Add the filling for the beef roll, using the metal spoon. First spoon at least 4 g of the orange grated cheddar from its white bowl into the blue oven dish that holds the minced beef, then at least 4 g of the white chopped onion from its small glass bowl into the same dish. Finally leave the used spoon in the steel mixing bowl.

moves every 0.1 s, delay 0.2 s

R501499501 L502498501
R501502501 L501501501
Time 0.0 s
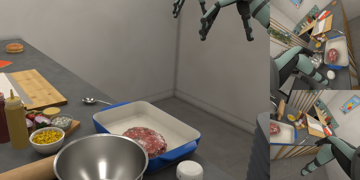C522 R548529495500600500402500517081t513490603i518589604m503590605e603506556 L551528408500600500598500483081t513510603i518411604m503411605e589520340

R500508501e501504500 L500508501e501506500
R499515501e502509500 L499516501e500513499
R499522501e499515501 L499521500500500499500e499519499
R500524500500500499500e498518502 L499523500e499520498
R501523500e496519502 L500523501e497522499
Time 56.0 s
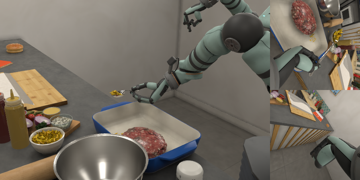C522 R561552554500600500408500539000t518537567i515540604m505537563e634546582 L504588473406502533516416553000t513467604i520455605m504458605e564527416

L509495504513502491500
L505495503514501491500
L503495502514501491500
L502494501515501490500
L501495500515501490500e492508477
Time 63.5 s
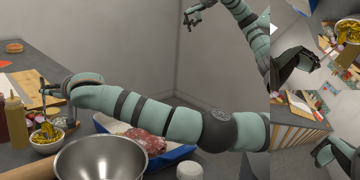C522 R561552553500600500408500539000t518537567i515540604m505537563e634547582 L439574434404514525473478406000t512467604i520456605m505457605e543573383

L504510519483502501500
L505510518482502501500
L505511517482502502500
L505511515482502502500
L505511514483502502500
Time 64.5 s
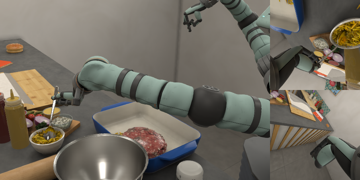C522 R561552554500600500408500539000t518537567i515540604m505537563e634547582 L441588451405522520470425441000t512467604i520457605m505457605e542566401

L506510505483503500500
L506509505483503500500
L506507505483503502500
L507504505483502503500
L507502505483501504500
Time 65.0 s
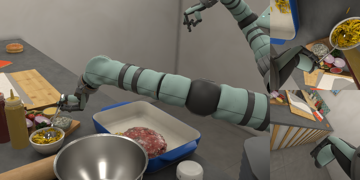C522 R561552554500600500408500539000t518537567i515540604m505537563e634547582 L443594455405527518469410470000t513467604i520457605m505457605e543566412

L506501504483501504500
L506500504483501504500
L506500503483500505500
L506499501483500506500
L506498501483500506500
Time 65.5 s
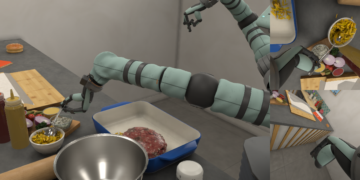C522 R561552554500600500408500539000t518537567i515540604m505537563e634547582 L445596459404525512476403502000t513467604i520456605m505458604e545566422

L505497501483500506500
L505496501483500506500
L506494500484501506500
L507492499486501506500
L508489499488501505500
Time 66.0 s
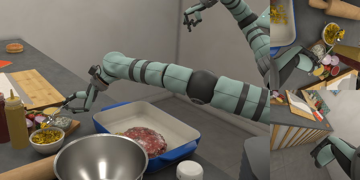C522 R561552554500600500408500539000t518537567i515540604m505537563e634547582 L446595460402517506485406531000t513467604i520456605m505458604e548567429

L509488500489501503500
L508489500492500502500
L506492500495500502500
L504495499t501488495m499505498
hold
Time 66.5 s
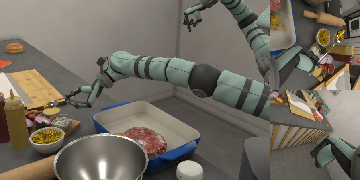C522 R561552554500600500408500539000t518537567i515540604m505537563e634547582 L449590461401511505493415552000t513467604i520456605m505458604e550562430

hold
hold
hold
hold
L503498497
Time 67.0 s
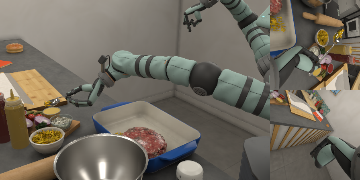C522 R561552554500600500408500539000t518537567i515540604m505537563e634547582 L449589461401510505494416553000t514467604i520456605m505458605e550561430

hold
hold
hold
Lt499488496m500504498
hold
